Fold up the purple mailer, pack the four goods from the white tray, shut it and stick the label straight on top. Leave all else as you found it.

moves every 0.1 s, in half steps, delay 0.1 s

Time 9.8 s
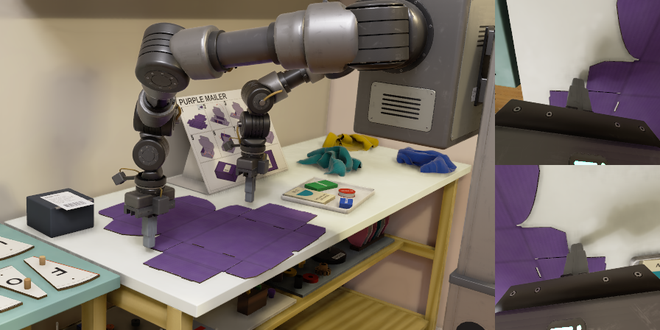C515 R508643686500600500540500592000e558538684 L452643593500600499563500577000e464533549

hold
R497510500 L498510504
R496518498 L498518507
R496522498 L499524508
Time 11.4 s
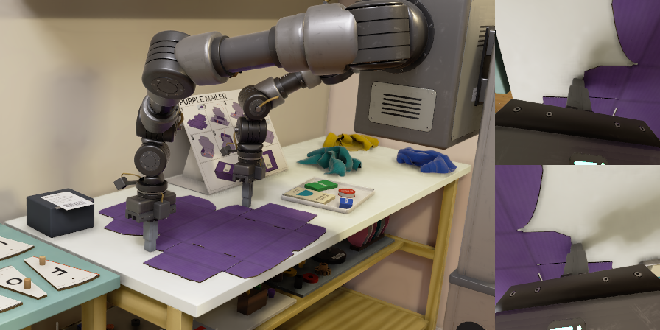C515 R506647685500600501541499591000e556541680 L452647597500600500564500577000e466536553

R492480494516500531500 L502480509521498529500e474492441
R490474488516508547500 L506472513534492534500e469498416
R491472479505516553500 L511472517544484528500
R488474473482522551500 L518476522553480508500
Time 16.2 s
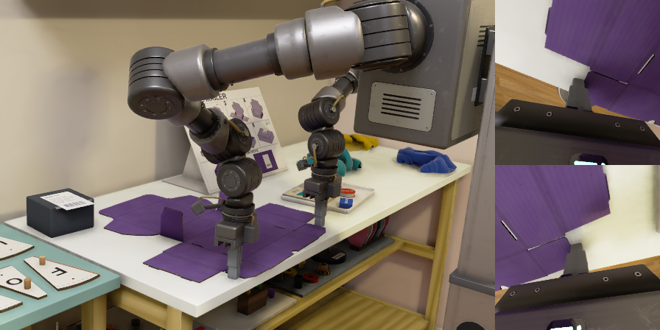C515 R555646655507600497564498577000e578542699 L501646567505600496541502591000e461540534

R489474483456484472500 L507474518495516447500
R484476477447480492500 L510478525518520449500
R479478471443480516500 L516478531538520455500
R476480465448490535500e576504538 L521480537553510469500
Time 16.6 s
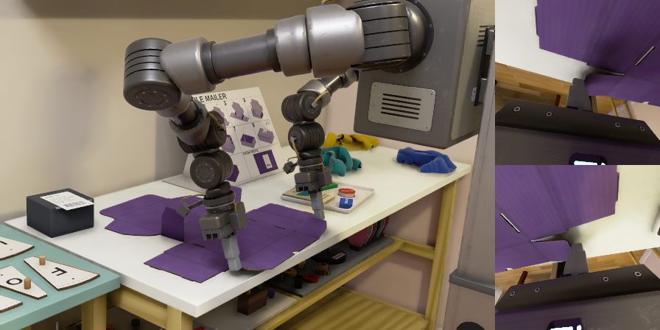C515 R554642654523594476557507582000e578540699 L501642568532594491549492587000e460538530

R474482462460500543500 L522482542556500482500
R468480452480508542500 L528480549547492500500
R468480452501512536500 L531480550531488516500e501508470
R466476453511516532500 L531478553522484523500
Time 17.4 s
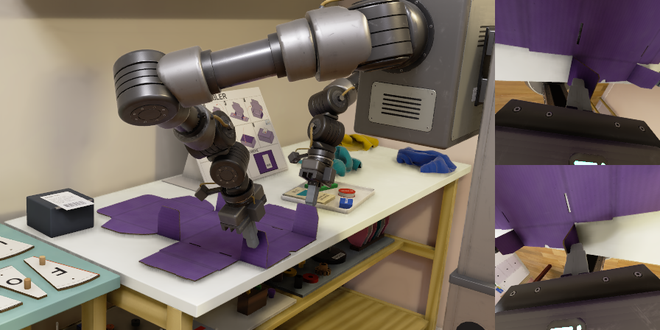C515 R543635636481591463548542577000e591546704 L512634586525590535548457577000e460544519

R468536452 L529536551503498503500
R475546464e466534468 L525544539
R484546474 L517544527
R493532485 L509530514
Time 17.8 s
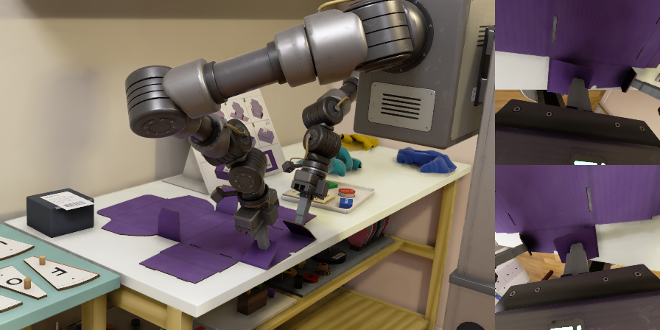C515 R537640628478591464548542577000e586551699 L517640594522590536548457577000e463550527

R496508493 L505508506
R496462493 L506470508e492476515
R491422489499502498540 L507432512
R484402493499510496540 L506410511497494500500
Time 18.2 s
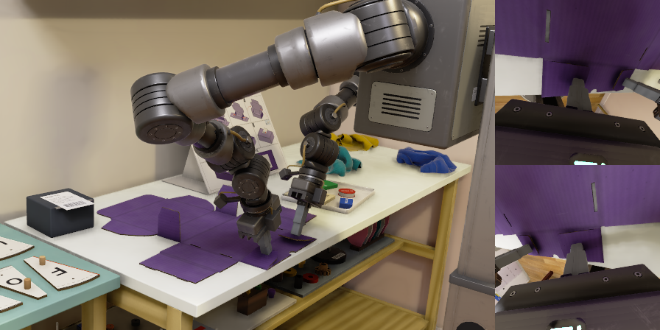C515 R536642626478591464548542577000e584553698 L518642596522591536548457577000e464551530

R476412496497522490540 L505410506494484499540
R464448507494540484540 L500434497489466496540
R454486517492556478540 L494462489483450496540
R451512525490566475540e477500485 L489484483481440495540e502470540
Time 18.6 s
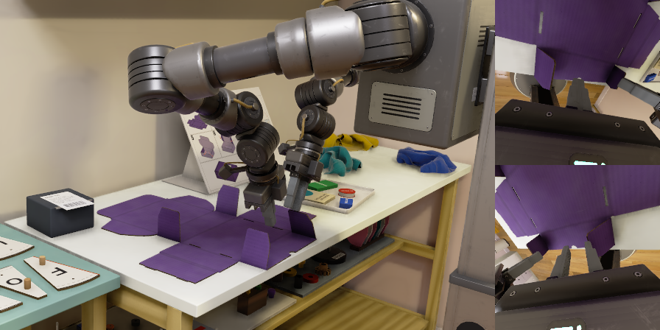C515 R530626625478591466565540565042e577542698 L519625597518592535535461585005e461538537

R449520529488568473540 L487492482481438495540e505472543
R450526531491568474527 L487498482481438495540
R451524525491566474500 L489500481481438495540
R447524515492568475500 L486500480481438495533
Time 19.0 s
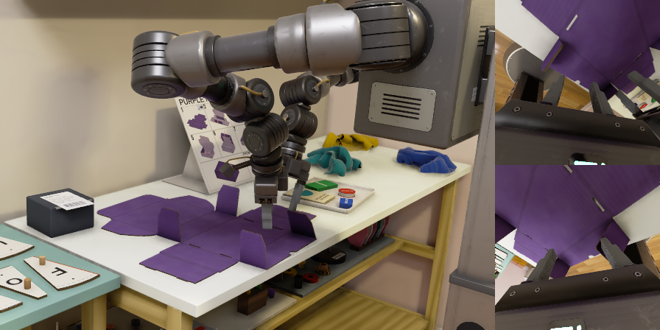C515 R520629631480593469593528525091e572544694 L517624594507596528495472596062e462534545

R447528505495568475500 L488500479481438495500
R443536485501568476500 L488502479479438497500
R443542469505566475500 L488502479480438498500
R443548456508566472500 L488502479481438495500e511484529
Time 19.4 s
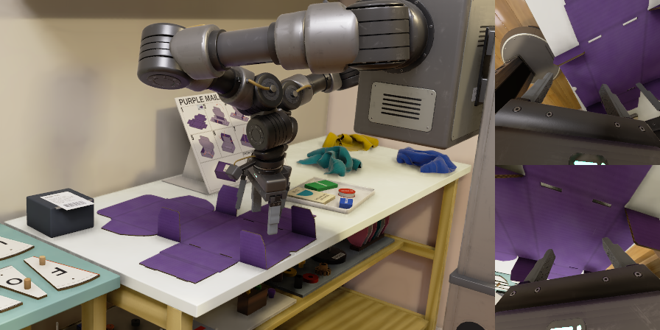C515 R511634631483595474598513485091e566548687 L515623590501598518460484590088e464532550

R446548454510562474500 L488500479481438495500e508486522
R465540467507542484500 L488500479481438495500e504488515
R486528486 L489500481482442497500e503492510
R500524500 L494500489487462497500e502494506
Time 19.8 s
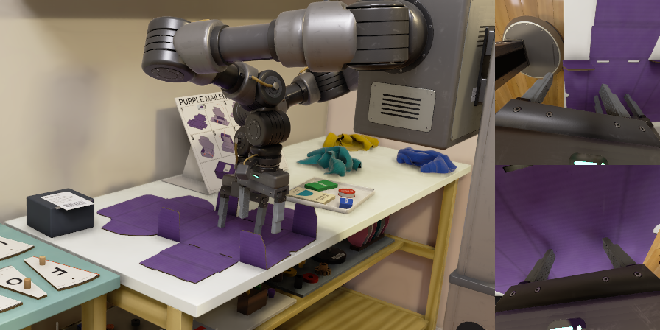C515 R501644623491598485585499447091e552554667 L512624585499600504422497563088e465529555

R501522502 L500500497494484499500
R501516502
hold
hold
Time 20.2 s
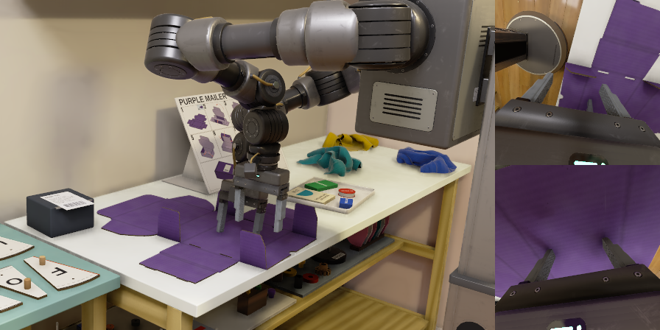C515 R501646623491598485585500447090e552555666 L512624585499600500415500553088e466528555

R501516502
hold
hold
hold
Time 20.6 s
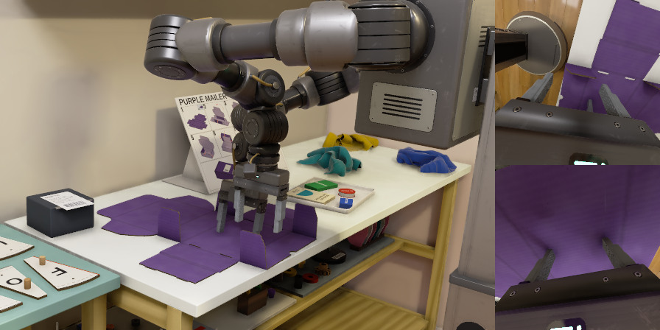C515 R501646623491598485585500447090e552555667 L512624584499600500415500553088e466529555

L495500504
hold
hold
hold
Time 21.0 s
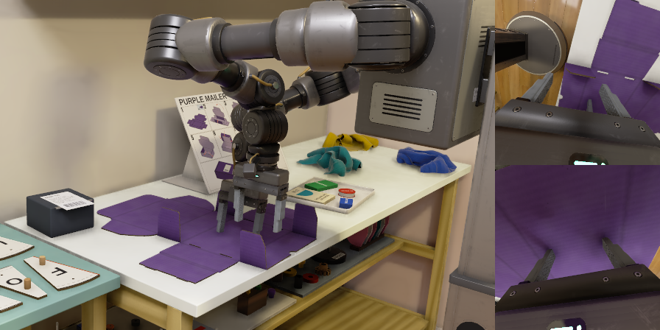C515 R501646623491598485585500447090e552555667 L511624585499600500415500553088e466528555

L491546495
L487588490
L487598490
L487570497500502500500
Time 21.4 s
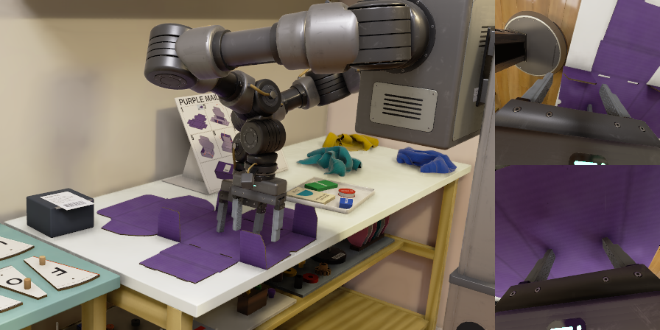C515 R501646623491598485585500447090e552555667 L510634583500600499415500553088e466539552

L487532506
L482498513
L477470516
L472454516e487454500
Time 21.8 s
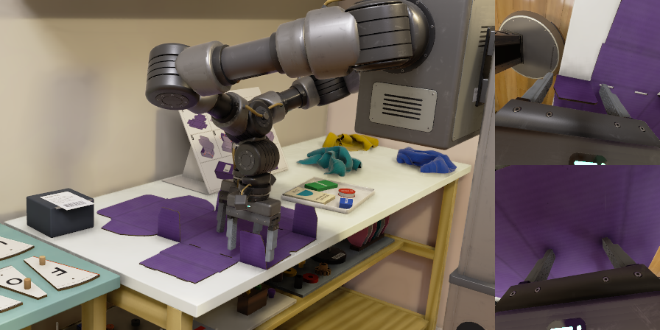C515 R501646623491598485585500447090e552555667 L508640584500600499416500554088e467541551

L463446521e486446499
L450448531e485446494
L439458540e489454496
L433472545e493466498
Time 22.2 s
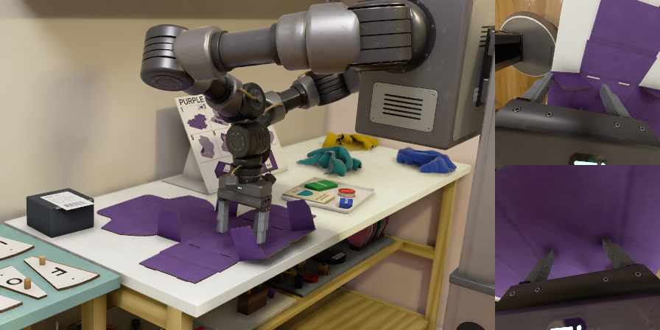C515 R501646623491598485585500447090e552555666 L502630588500600499416500554089e464532550

L432490546e497478503
L435506544
L444516536
R501512502 L455520530
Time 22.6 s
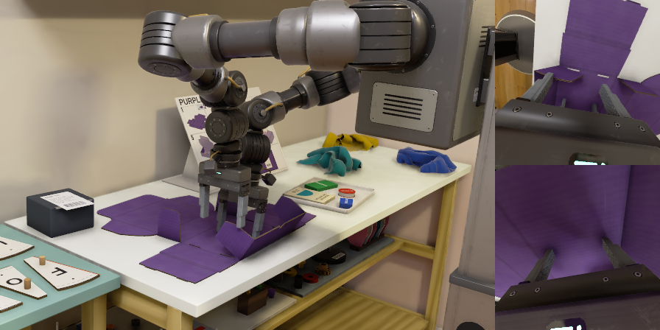C515 R501646623491598485585500447090e552555667 L490627595501600499416501554088e463527551

R497492500 L473518517
R495470497
R491446495
R493434495e487456513
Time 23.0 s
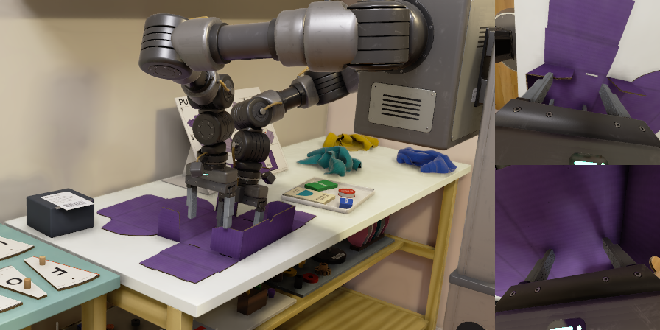C515 R500644623491598485585500447091e552554667 L484629599501600499416501554088e464528552

R501414494
R508398491500500500510e489432525
R532408479e490426526 L500504500
R554442465e497448521
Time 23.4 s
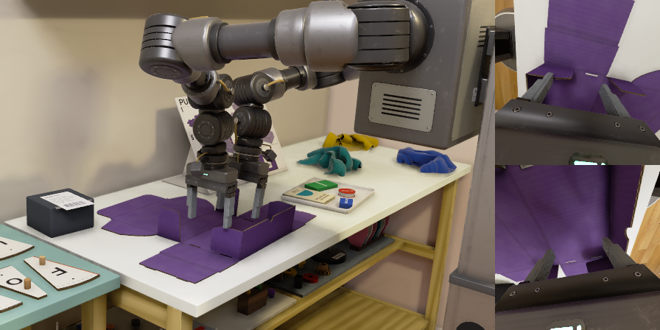C515 R500627621490598485585500447091e550544671 L484629599500600499416501554088e464528552

R563488460
R554524465
R535528479
R514514491
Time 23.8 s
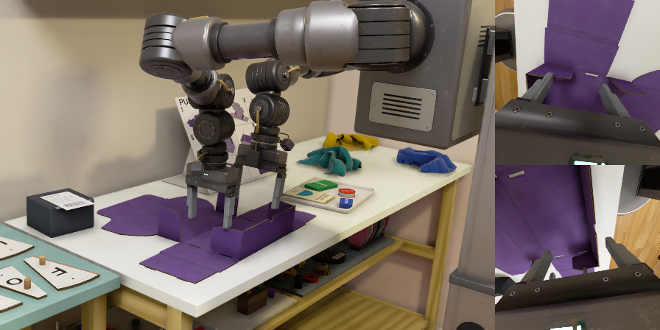C515 R511622615490598486585501447101e550539673 L484629599500600499416500554088e464528552

R502502499
hold
hold
R500538500
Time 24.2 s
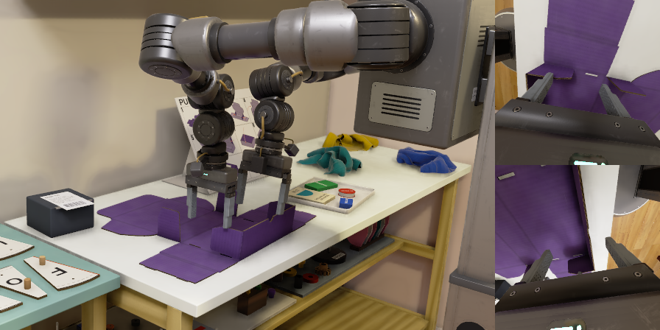C515 R513624614491598485585500447101e550541673 L484629599500600499416500554088e464528552

R498574501500500500490
R495596504
R488588507
R488568507
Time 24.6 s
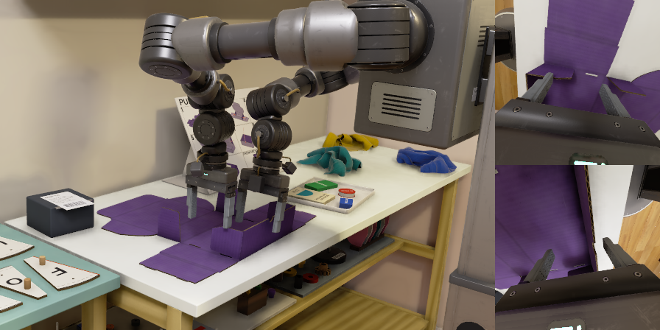C515 R512638614491599485585500447091e552548671 L484629599500600499416500554088e464528552

R491544505
R495530504
R497528503500500500487 L500498500
R492520506 L492470506
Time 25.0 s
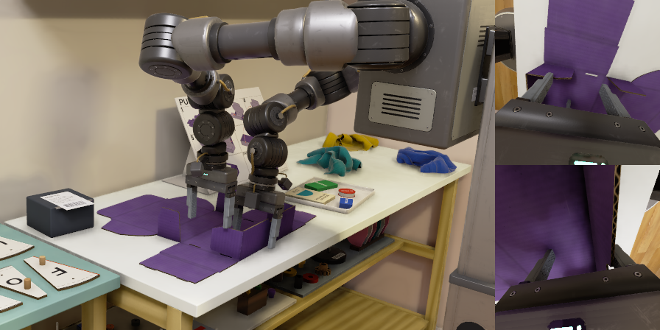C515 R509646615490598486585501447078e553554668 L484629599500600499416500554088e464528552

R495518504e496502493 L480442514
R495518504e496500495 L456454529
L434488539
L422512547
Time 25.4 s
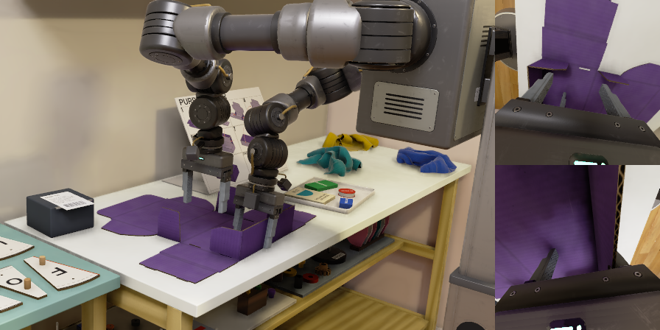C515 R509646616489598487585503447077e553554668 L480621603499600500416499554088e463522552

L419514549
L420514548
L426512546e523506540
L450510531e518498532
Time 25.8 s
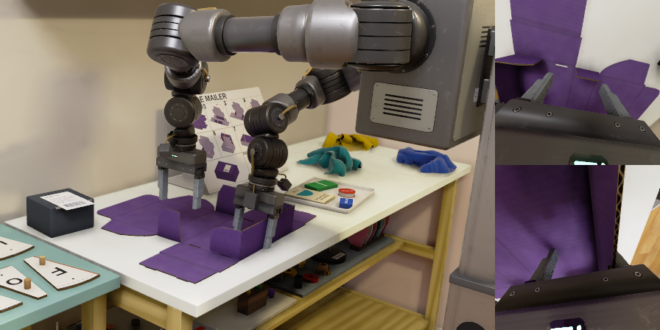C515 R509646616489598487585503447077e553554668 L464623612500600499416500554088e466524558

L474506516e509500511
hold
hold
hold
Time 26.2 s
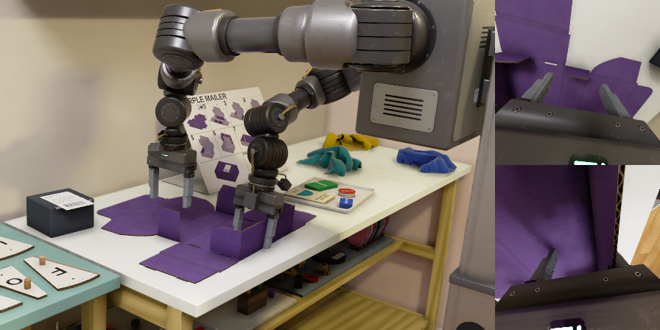C515 R509646616489598487585503447077e553554668 L460623614499600500416500554088e469524562

hold
hold
L494506502
L494508502
hold
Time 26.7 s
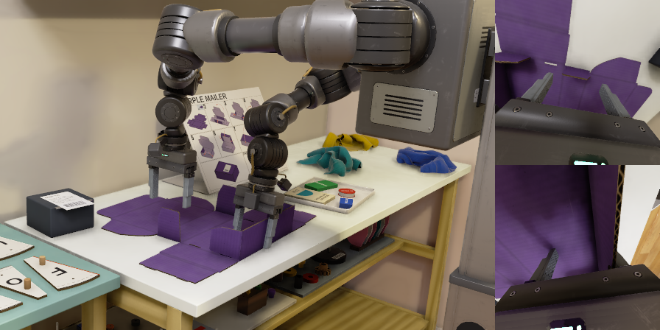C515 R509646616489598487585503447077e553554668 L460624614499600500416499554088e468524562

hold
hold
L495548504
L495590504
L498600501
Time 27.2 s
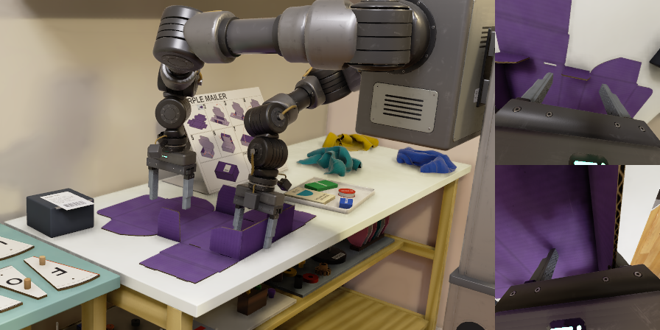C515 R509646616489598487585503447077e553554668 L460629614499600500416500554088e471530564

L500574500
L508536494
L512502490
L515472487e479468478
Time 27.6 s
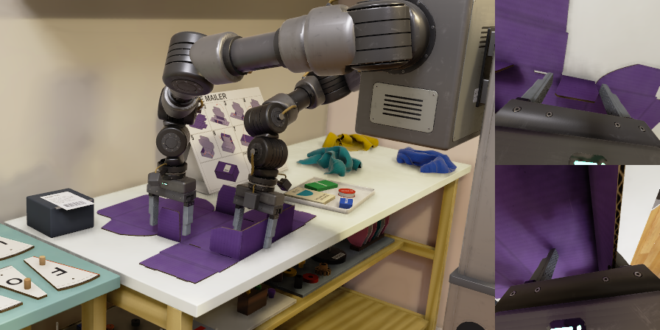C515 R509646616489598487585503447077e553554668 L461641614499600500416500554088e472536564

L518456485
L531450477
L545454470
L557464463
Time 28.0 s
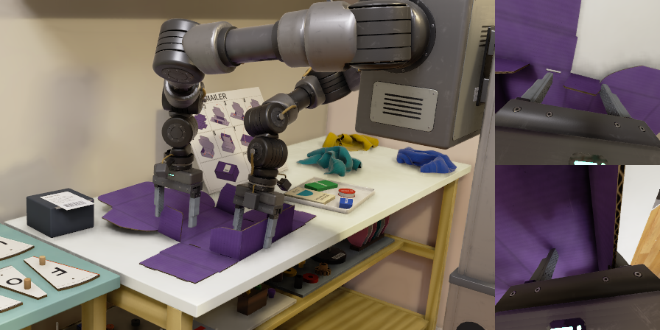C515 R509646616489598487585503447077e553553668 L465633611498600500416498554089e468530560

L566478458
L566496458
L562512462
L551522468e498514491
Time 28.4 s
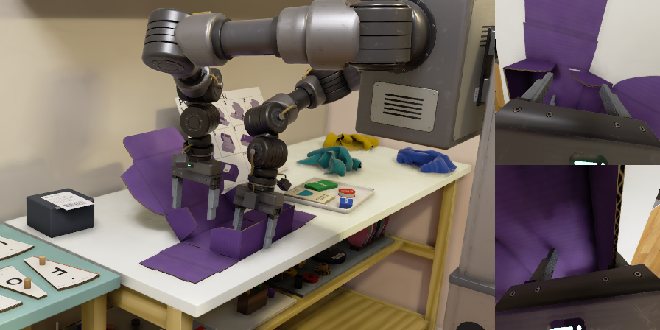C515 R509646616489598487585503447077e553554668 L478626603497600501416497554089e464526552

L542530475e502514499
L526534484496500493500e504520502
L514536491495500491486
L502530496
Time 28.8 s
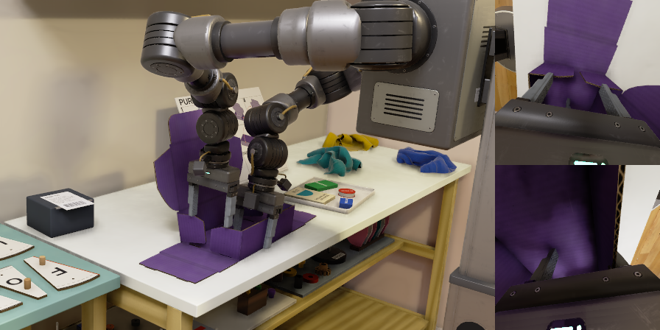C515 R509646616489598487585503447078e553553668 L486629599498600501416498554088e464528552

L499526498
L497520500
L497520500497500497500
hold
